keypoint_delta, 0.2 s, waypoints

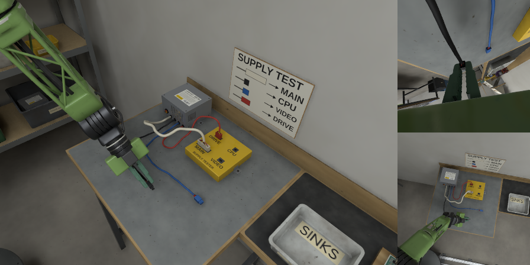R -132 662 457, 55 76 -36, 74 -23 63, 10. Base. Camera 727, 1 69 72, 100 -2 0

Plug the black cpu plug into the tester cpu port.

R526467506514507535501504516 B500500500
